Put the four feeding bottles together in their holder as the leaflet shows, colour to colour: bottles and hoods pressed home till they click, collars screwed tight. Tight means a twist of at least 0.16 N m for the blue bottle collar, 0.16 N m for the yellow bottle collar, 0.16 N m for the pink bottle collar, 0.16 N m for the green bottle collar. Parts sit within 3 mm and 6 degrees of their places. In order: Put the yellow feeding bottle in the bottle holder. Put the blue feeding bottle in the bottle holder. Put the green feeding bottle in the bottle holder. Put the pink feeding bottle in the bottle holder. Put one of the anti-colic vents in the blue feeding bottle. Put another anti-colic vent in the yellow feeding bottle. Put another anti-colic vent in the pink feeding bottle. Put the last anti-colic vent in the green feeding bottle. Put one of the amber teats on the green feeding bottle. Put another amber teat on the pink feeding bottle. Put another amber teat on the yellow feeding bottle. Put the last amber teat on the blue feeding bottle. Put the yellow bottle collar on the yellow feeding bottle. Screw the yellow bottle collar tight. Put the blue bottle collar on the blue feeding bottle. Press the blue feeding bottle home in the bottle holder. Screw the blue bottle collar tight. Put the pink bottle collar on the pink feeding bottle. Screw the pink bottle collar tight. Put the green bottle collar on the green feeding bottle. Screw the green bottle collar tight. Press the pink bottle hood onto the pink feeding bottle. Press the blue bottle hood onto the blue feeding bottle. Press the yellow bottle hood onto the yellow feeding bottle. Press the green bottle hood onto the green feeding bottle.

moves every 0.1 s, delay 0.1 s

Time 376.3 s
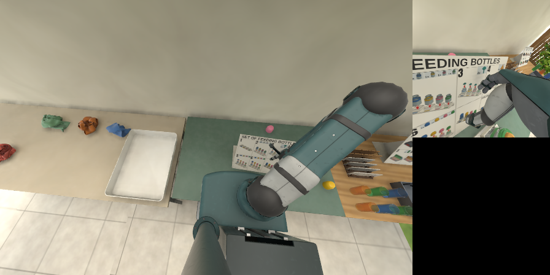C562 R607704326484598511589510544063t514508624i524585625m507586625e595562307

hold
hold
R500490499
R501479502
R504466509500498499500
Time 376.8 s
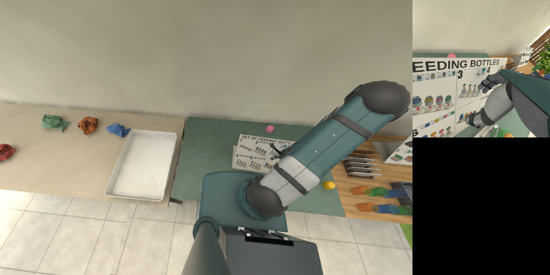C562 R606701325483598511589510544063t514508624i524585625m507586625e594561306

R509457516499496499500t501501500i499499500
R515460527499493498500i499500500m500499500
R520470539498491498500
R524484552498489497500
R525496559498488496500
